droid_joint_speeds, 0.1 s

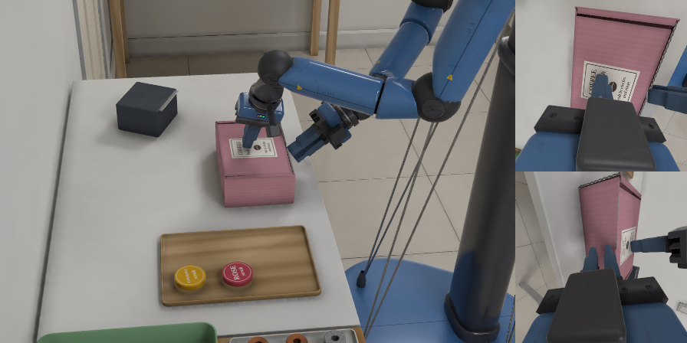R joints -52 -20 95 -56 -37 -19, 390 1 58, 82 23 -53, 51 15 85, 15. L joints -23 8 90 9 -80 -69, 499 -5 93, 22 -27 -94, -97 0 -23, 0. Torso joints 785. Base. Camera 664 1464 1072, -10 -81 -58, -99 12 2

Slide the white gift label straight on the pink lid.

[-0.02, -0.01, 0.02, -0.02, -0.02, 0.03, 0.85, -0.14, -0.30, 0.37, -0.05, -0.04, 0.15, 1.00, 0.000, 0.000, 0.000, 0.00]
